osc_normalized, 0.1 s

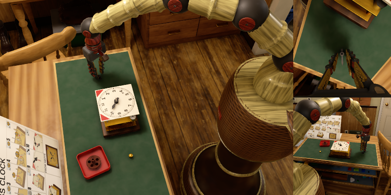R 751 -228 56, 0 1 -100, 72 69 0, 30. Base. Camera 556 718 1220, -3 -57 -82, -100 1 3

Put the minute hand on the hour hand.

[0.001, 0.000, -0.048, 0.000, 0.000, 0.000, 0.55, 0.000, 0.000, 0.000]
